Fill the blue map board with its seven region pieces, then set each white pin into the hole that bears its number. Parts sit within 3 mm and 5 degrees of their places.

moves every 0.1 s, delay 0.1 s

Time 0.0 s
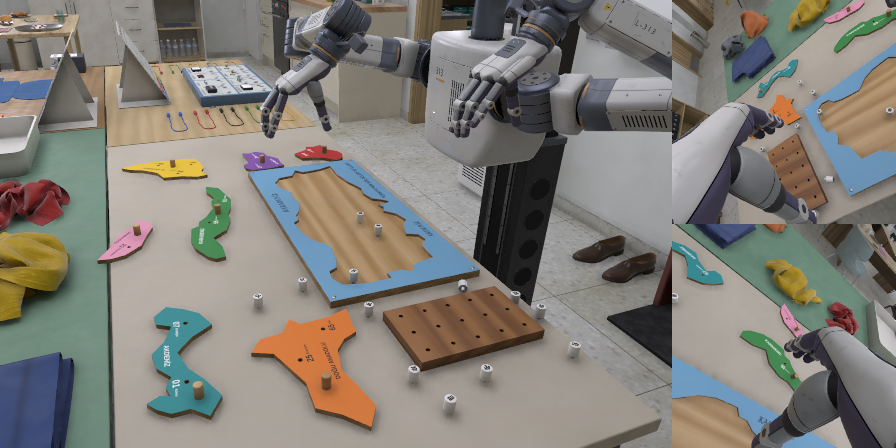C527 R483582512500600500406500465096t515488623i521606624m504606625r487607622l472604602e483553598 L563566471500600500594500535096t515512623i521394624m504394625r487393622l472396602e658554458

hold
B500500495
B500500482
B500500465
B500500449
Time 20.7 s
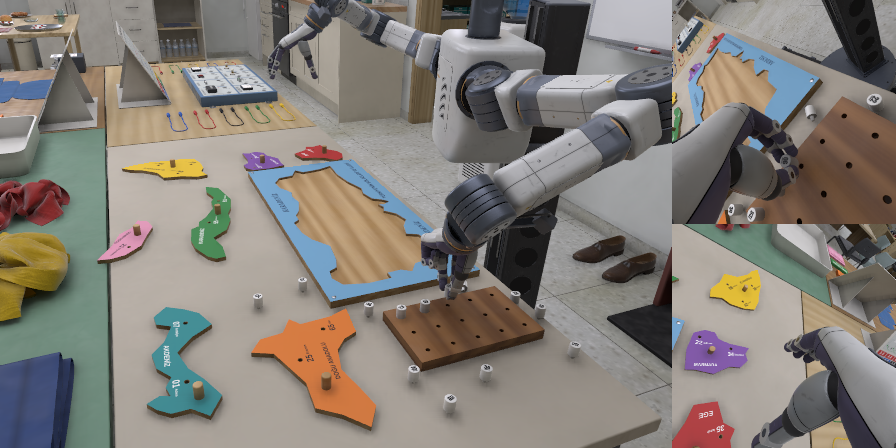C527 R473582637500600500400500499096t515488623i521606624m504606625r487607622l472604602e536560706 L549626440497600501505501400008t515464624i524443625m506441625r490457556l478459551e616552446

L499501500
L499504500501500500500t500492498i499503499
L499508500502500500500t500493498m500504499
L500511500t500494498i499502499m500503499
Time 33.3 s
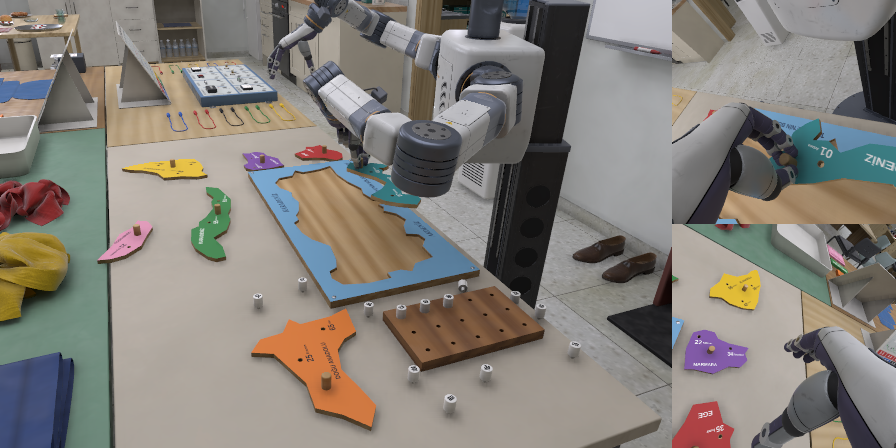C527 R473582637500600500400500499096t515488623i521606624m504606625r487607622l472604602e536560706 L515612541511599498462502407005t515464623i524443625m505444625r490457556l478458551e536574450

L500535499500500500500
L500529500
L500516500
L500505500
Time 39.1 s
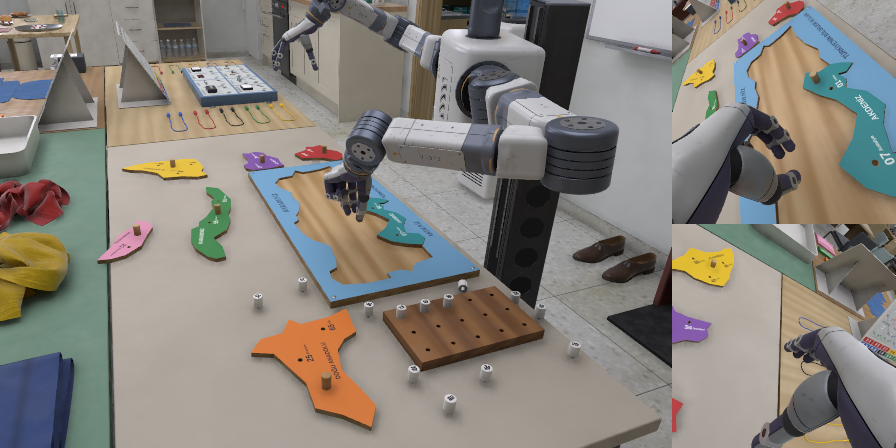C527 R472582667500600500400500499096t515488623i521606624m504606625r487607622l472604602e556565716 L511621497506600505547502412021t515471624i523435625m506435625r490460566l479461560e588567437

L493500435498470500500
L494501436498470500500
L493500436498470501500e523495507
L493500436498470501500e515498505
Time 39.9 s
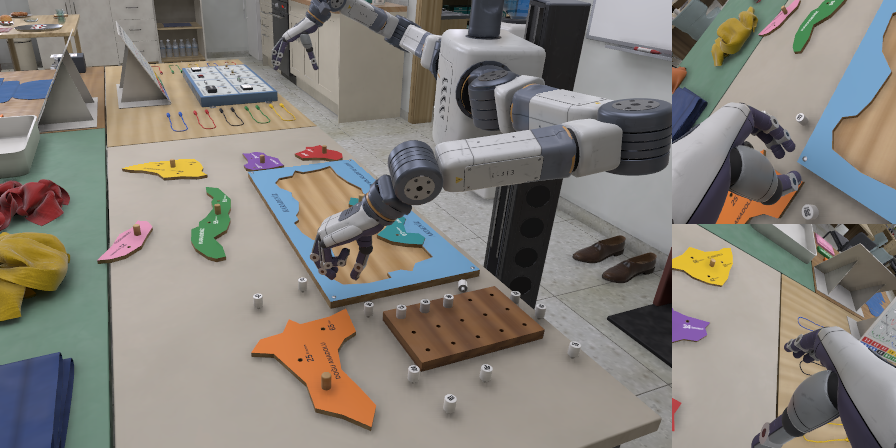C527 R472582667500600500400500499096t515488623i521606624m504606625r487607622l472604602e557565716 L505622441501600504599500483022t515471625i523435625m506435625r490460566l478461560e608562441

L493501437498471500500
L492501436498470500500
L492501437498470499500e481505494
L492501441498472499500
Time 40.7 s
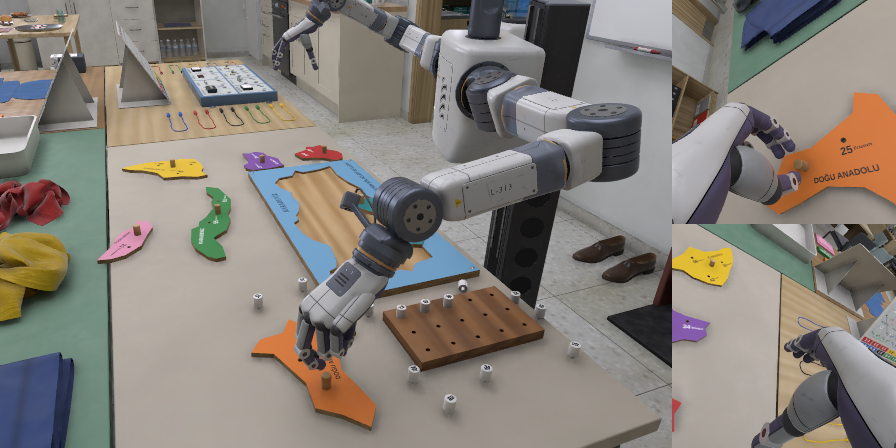C527 R472582667500600500400500499096t515488623i521606624m504606625r487607622l472604602e557565716 L499624395500600501584499554022t515471625i523435625m506435625r490460566l478461560e596563438

hold
L499501501500500500500
L499503501
L499512501
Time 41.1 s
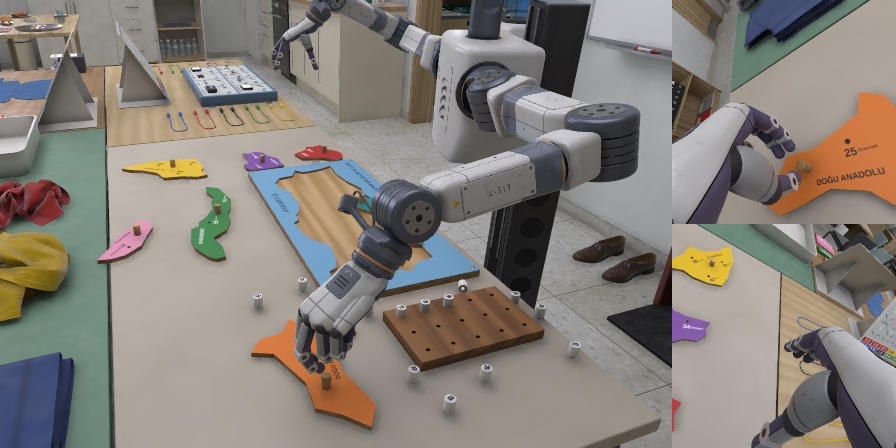C527 R472582667500600500400500499096t515488623i521606624m504606625r487607622l472604602e557565716 L499624395500600500584500554022t515471625i523435625m506435625r490460566l478461560e595563438

L499521501t500494500i500505500m500505500
L499524500
L499521500t500494500i500506500m500505500
L500512500t500495500i500506500m500505500
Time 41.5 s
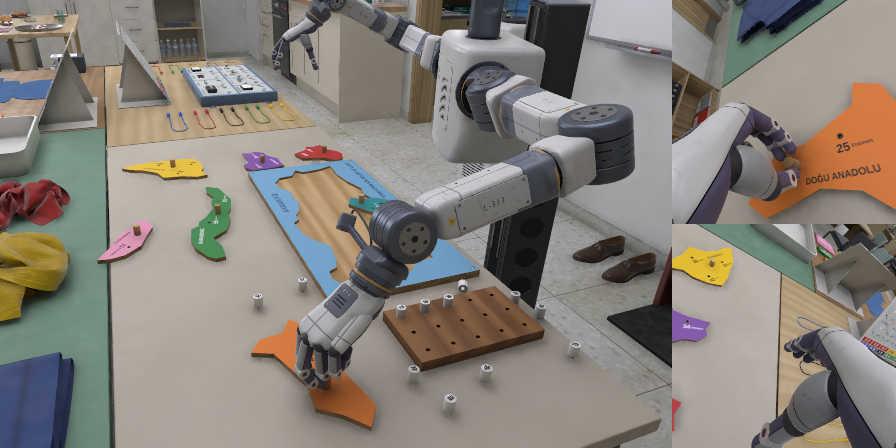C527 R472582667500600500400500499096t515488623i521606624m504606625r487607622l472604602e557565716 L498632395500600501584500554013t515467625i524439626m506439625r490460566l478461560e594564437

Lt500499500i500501500m500501500
Lt501494498i500502499m500502499l500500499
Lt501489496i499503498m500504497r500500497l501500497
Lt501491497i499503499m500504498
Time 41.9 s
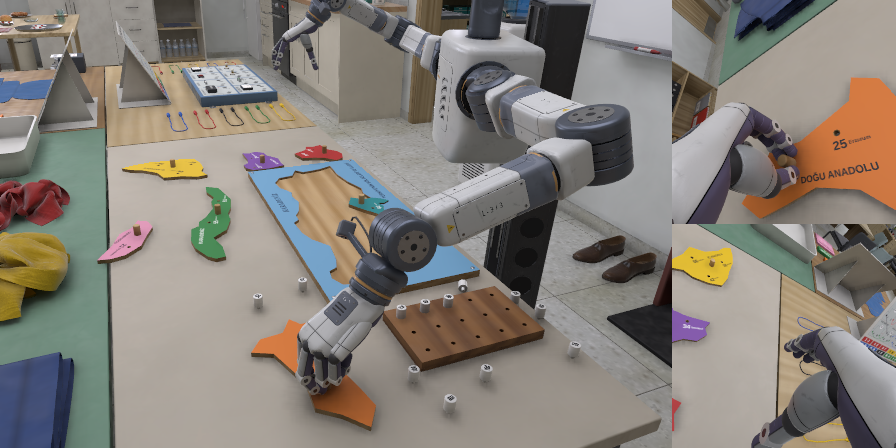C527 R472582667500600500400500499096t515488623i521606624m504606625r487607622l472604602e557565716 L498634395500600500584500554008t515464624i524442625m506440625r490460566l478461560e593564437

Li499503499r500500497
L500498500t500491497m499505498r500500497l501499497
L500488500
L500476500t500490497i500505499m499507498r500500497
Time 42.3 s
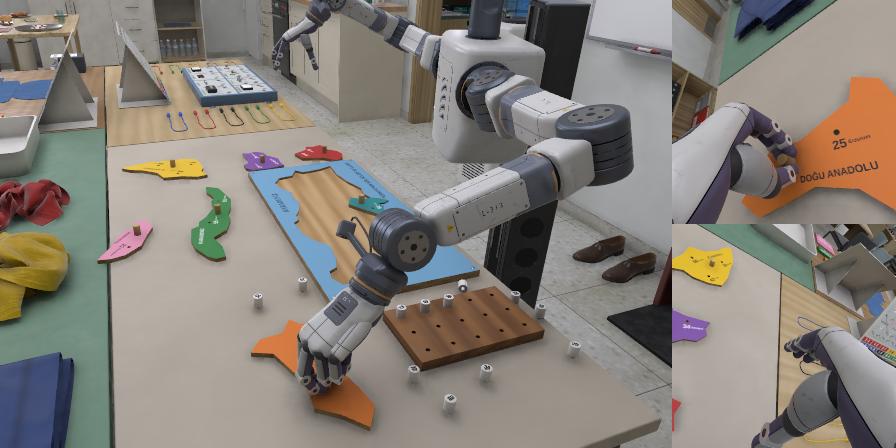C527 R472582667500600500400500499096t515488623i521606624m504606625r487607622l472604602e557565716 L498634395500600500584500554007t515463624i523442625m506440625r490460562l479461556e593564437

L500466500r500500497l500500498
L500461500t501489496i499505498l500500498
L500460500t501487496m500507497r500499497l500500498
L500461500t501486495i499505498l500499498
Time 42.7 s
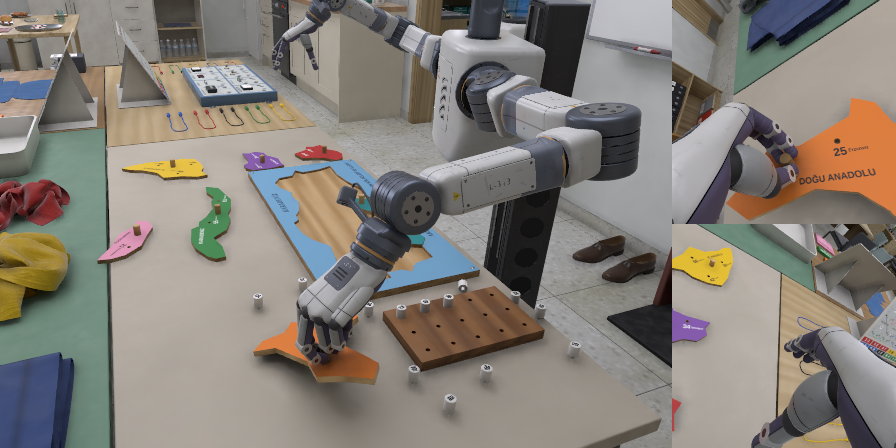C527 R472582667500600500400500499096t515488623i521606624m504606625r487607622l472604602e557565716 L498619395500600500584500554005t515463624i523444625m505442625r490460559l479460553e595563438

L500466500t501485495i499506498
L500473500t500486495m500507497r499499499
L500485500r499499499l500499499
hold
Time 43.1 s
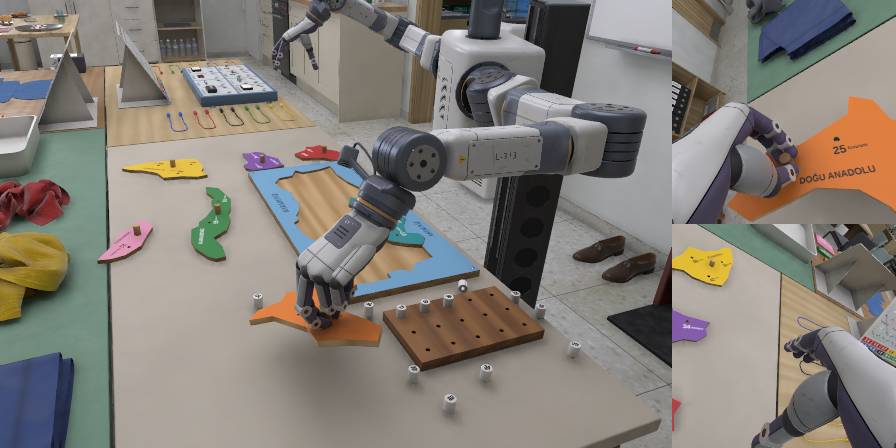C527 R472582667500600500400500499096t515488623i521606624m504606625r487607622l472604602e557565716 L498606395500600500584500554005t516462624i524444625m506441625r490459557l479459552e596562438

hold
Lr500498499
L498500502
L487500508501500501500
L473500515
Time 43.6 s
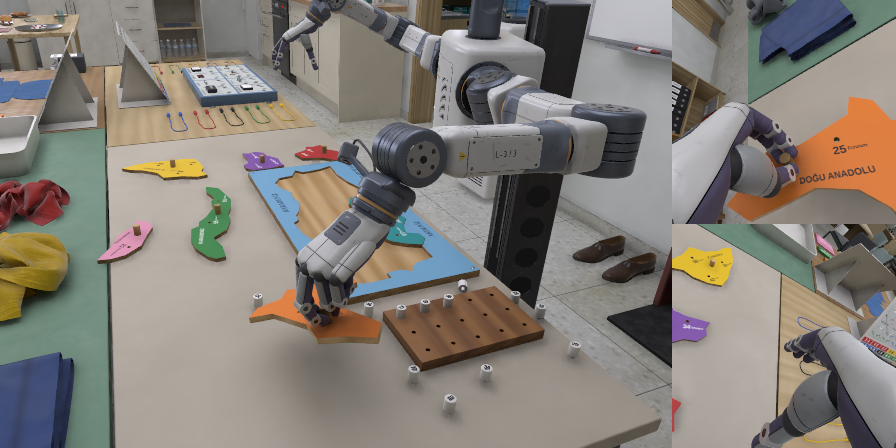C527 R472582667500600500400500499096t515488623i521606624m504606625r487607622l472604602e557565716 L498605395500600500584500554005t516462624i524444625m506441625r490457556l478458551e596562438

L461500522502500502500
L456500527502500502500
L456499532502500503500
L459499536503499503500t499486495
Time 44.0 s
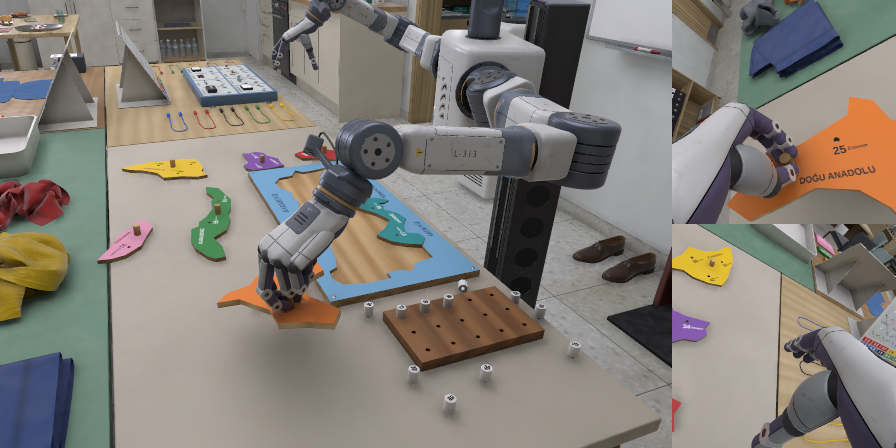C527 R472582667500600500400500499096t515488623i521606624m504606625r487607622l472604602e557565716 L483605404498600503584501554005t516462624i524444625m505441625r490457556l478458551e585566437

L464499541503499503500
L468500545503500503500
L474500549503500503500
L479499551503500503500
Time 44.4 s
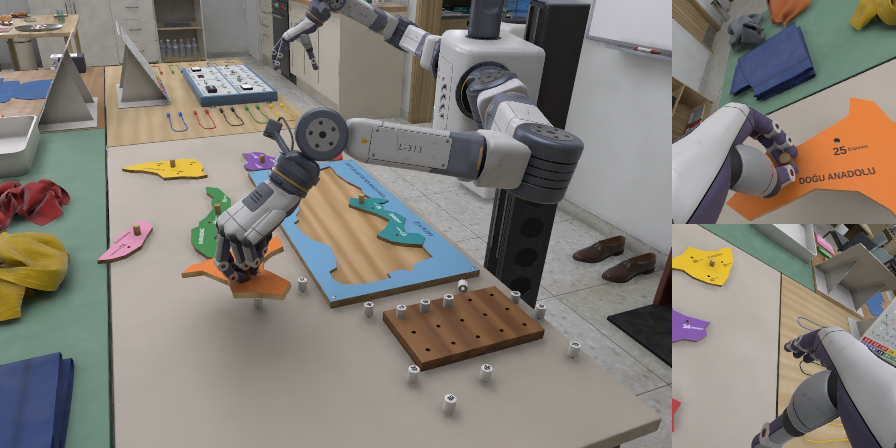C527 R472582667500600500400500499096t515488623i521606624m504606625r487607622l472604602e557565716 L467605422493600507584502555005t515462624i524444625m505441625r490457556l478458551e573571437

L485499553502500502500e487502501
L490499554502500502500e488501501
L495499555503500502500e490501501
L499500555503500502500
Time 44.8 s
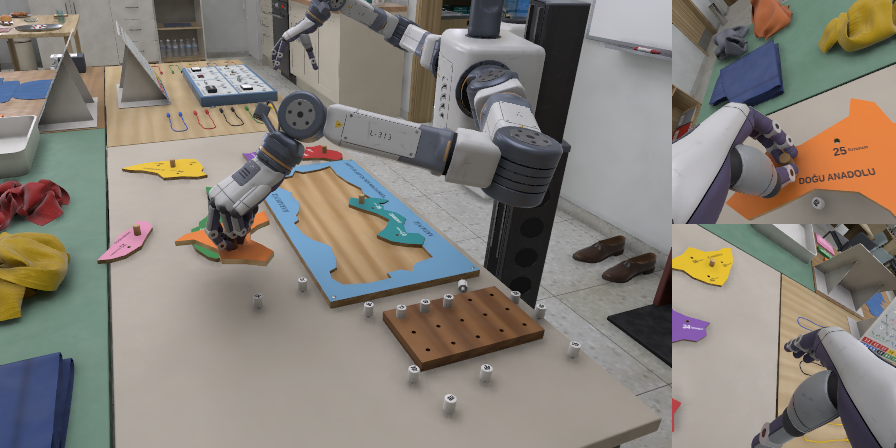C527 R472582667500600500400500499096t515488623i521606624m504606625r487607622l472604602e557565716 L461605445490599510583503555005t515462624i524444625m505441625r490457556l478458551e567572438

L502500555503500502500
L505500556502500502500
L508499555502500502500
L510500554502500502500
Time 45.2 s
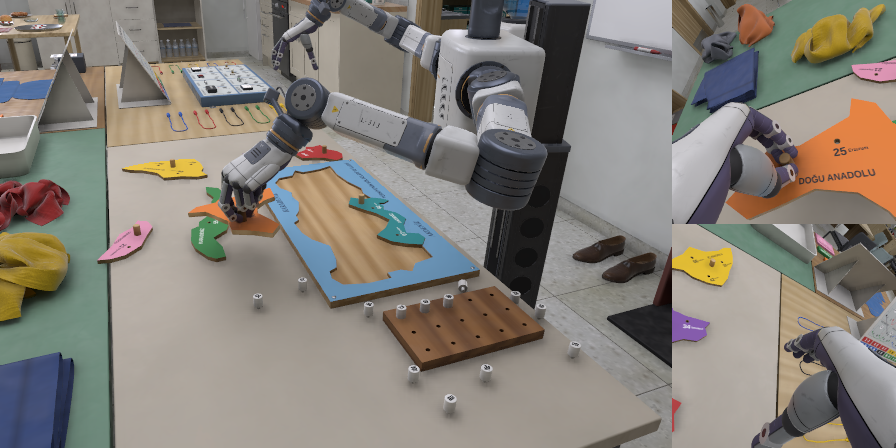C527 R472582667500600500400500499096t515488623i521606624m504606625r487607622l472604602e557565716 L462605469486598513583504555005t515462624i524444625m505441625r490457556l478458551e562574439

L512500554502500501500
L514500554502501501500
L515499553502501501500
L517500553502500501500t499487495i498506497m500508496e471504511
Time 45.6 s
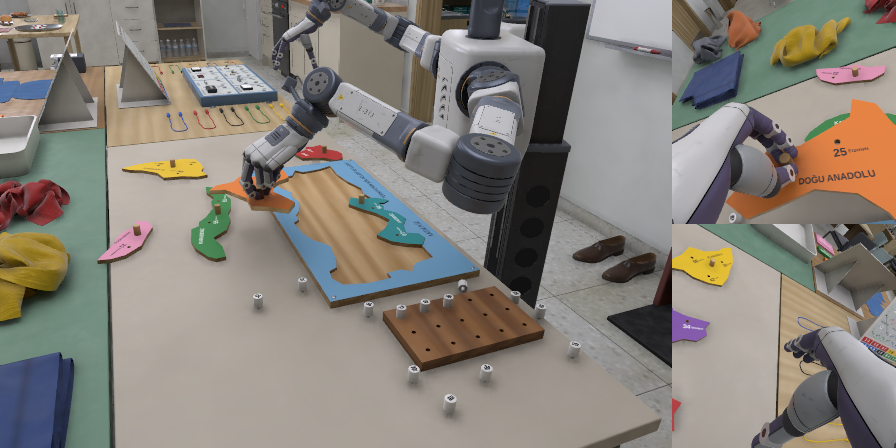C527 R472582667500600500400500499096t515488623i521606624m504606625r487607622l472604602e557565716 L467605493484597515583505555005t515462624i524444625m505441625r490457556l478458551e554577441

L518499553502500501500
L519499552502500501500
R500500500 L520500552502500501500
L521500552502500501500
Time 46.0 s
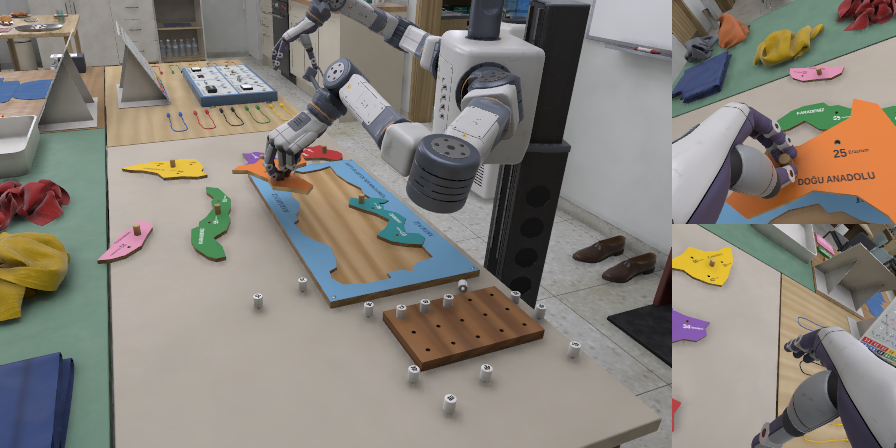C527 R472582667500600500400500499096t515488623i521606624m504606625r487607622l472604602e556565716 L475605516482597518583506556005t514463624i523444624m505441624r490457556l478458551e540579448

L522500551502500501500e458494530
L523500552502500501500e457479534
L523499551501500501500e456470541
Re500502500 L523501550501500501500e458470546
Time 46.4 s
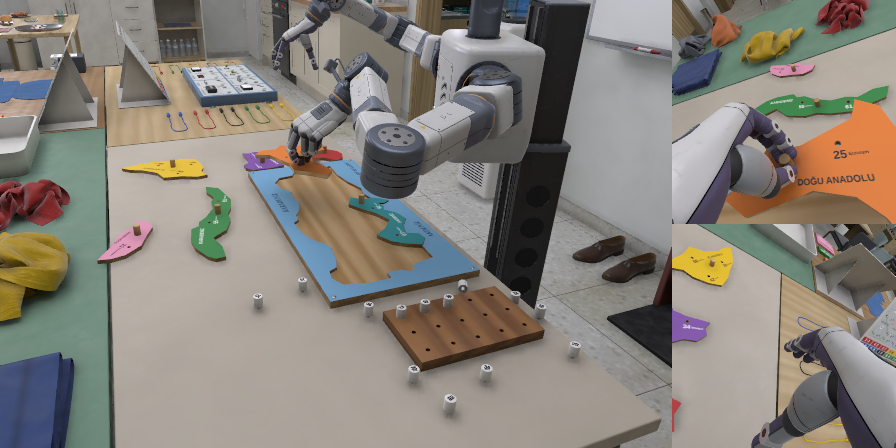C527 R472582667500600500400500499096t515488623i521606624m504606625r487607622l472604602e557565716 L485605538479596520583506556005t514463624i523444624m505441624r490457556l478458551e522577461

L519510541e468474542
Re501500500 L514521529501500500500e478484532
L507531515e489490519
L503536504e496496509
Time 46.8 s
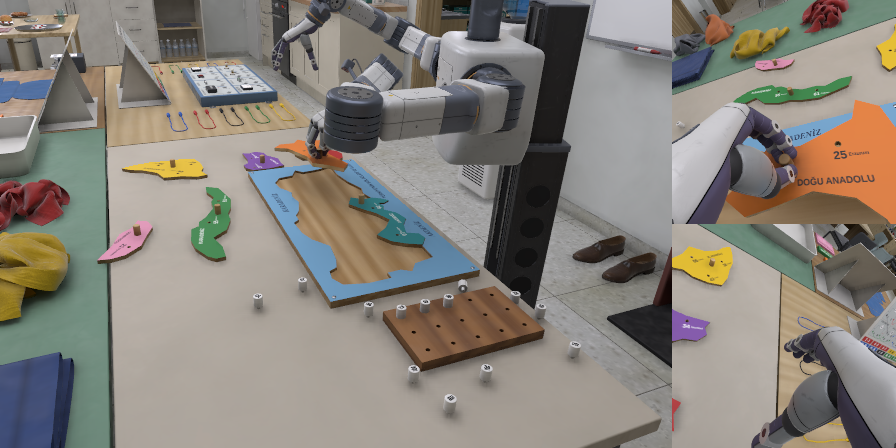C527 R472582667500600500400500499096t515488623i521606624m504606625r487607622l472604602e556565716 L493610556478595521582507556005t514463624i523444624m505441624r490457556l478458551e508567479

L501535499e499505503
Re501498500 L500529500e498511501
L500516500
L500505500
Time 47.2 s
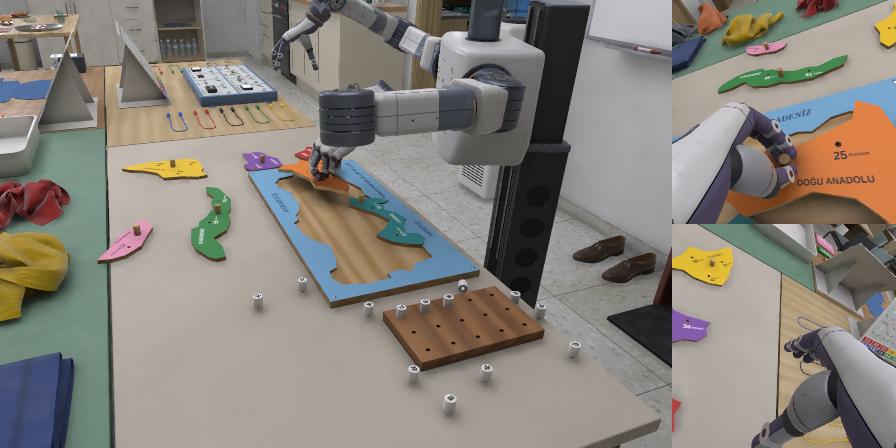C527 R472582667500600500400500499096t515488623i521606624m504606625r487607622l472604602e556565716 L494624557478595521582507556005t514463624i523444624m505441624r490457556l478458551e506568482

hold
hold
hold
hold
